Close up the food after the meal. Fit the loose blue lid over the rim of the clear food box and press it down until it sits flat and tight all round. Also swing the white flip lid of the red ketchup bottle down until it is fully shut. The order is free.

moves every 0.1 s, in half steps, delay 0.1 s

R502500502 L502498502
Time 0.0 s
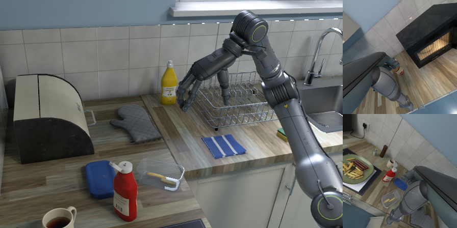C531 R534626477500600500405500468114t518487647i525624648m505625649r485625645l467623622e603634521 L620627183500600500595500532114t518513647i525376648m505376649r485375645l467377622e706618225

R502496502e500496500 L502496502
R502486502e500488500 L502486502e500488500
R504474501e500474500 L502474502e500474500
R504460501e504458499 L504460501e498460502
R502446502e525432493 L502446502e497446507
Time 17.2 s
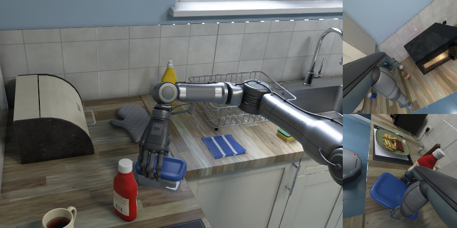C531 R505694487507599508473510404092t518502648i525612650m505612649r486612645l468609629e585643527 L620583184500600500595500532114t518513647i525376648m505376649r485375645l467377622e706574225

R511502504497500505500
R509506502493500507500
R507510503488500511500
R503510504488500511500
R503516504491500508500
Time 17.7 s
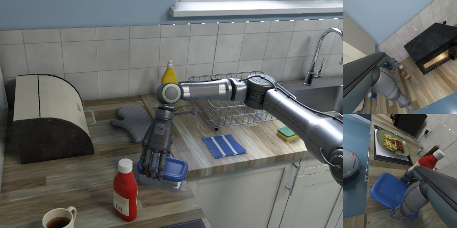C531 R506695487501600502473503404092t518502648i525612650m505612649r486612645l468609629e590637529 L620583184500600500595500532114t518513647i525376648m505376649r485375645l467377622e706574225

R502518502
R502520500
R502520500
R502522502
R502522502
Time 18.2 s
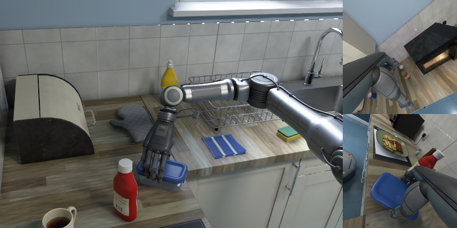C531 R506698487499600501473500404092t518502648i525611650m505611649r486611645l468609629e590639529 L621583183500600500595500532114t518513647i525376648m505376649r485375645l467377622e706574225

hold
hold
R502520502500500498500
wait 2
R502510502t500516501i500493501m500496500r500498500
R502502502t500501500i500501500m500500501r500501500
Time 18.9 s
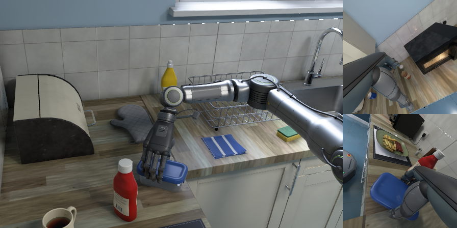C531 R506698487499600501473500404092t518501648i525611650m505611649r486611645l468609629e590640529 L621583183500600500595500532114t518513647i525376648m505376649r485375645l467377622e706574225

R502498502t500499500m500501500l500501500
R502494502i500501500r500501500
R504492501t500500501m500501499r500501500l500501500
R504488501i500501500m500501500r500502500l500501499
R504480501t500496500i500504500m500505500r500505500l500504498
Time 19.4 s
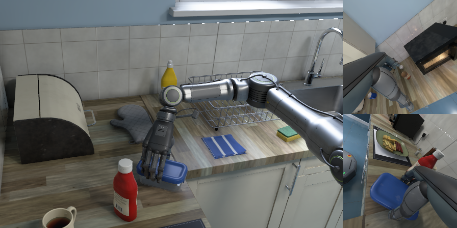C531 R506697487500600500473500404097t518499649i525613649m505613649r486613645l467610628e591638529 L620583184500600500595500532114t518513647i525376648m505376649r485375645l467377622e706574225

R502472500t500492499i500505500m500508500r500508500l500508496
R502462500t500489498i500509499m500510500r500508500l499511495
R502452500i500507499r500507500l499509496
R502434502r500505500l499507497
R504420501l499507496
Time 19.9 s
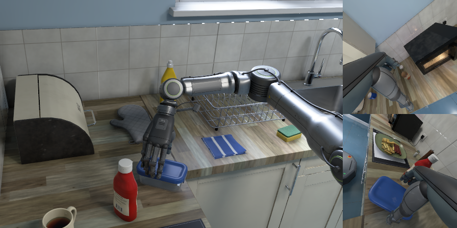C531 R506688488500600500473500404114t518487647i525624648m505624649r485624645l468618625e591629529 L620583184500600500595500532114t518513647i525376648m505376649r485375645l467377622e706574225

R504412499
R504416499500500498500
R504432499
R504452501
R504474501
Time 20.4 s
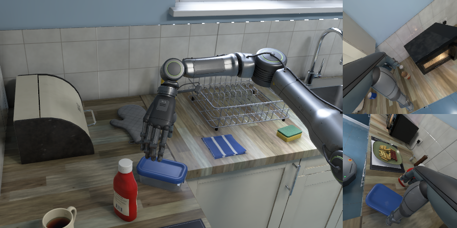C531 R506672487501600500473501404114t518487647i525624648m505624649r485626645l467623622e591613526 L620583183500600500595500532114t518513647i525376648m505376649r485375645l467377622e706574225

R504488501
hold
hold
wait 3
R506498499
hold
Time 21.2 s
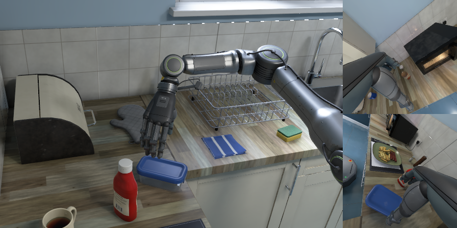C531 R506670488501600500473500404114t518487647i525624648m505624649r485626645l467623622e591612525 L620583184500600500595500532114t518513647i525376648m505376649r485375645l467377622e706574225

hold
hold
hold
hold
hold
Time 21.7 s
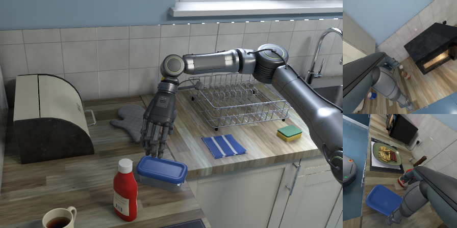C531 R506670487501600500473501404114t518487647i525624648m505624649r485626645l467623622e591611525 L620583184500600500595500532114t518513647i525376648m505376649r485375645l467377622e706574225

hold
hold
hold
hold
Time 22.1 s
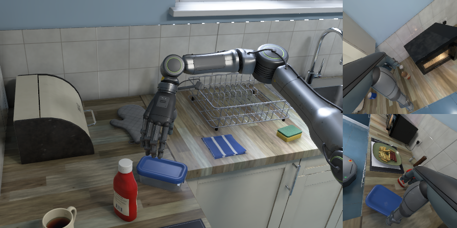C531 R506670487501600500473501404114t518487647i525624648m505624649r485626645l467623622e591611525 L620583184500600500595500532114t518513647i525376648m505376649r485375645l467377622e706574225

hold
hold
hold
hold
hold
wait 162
done
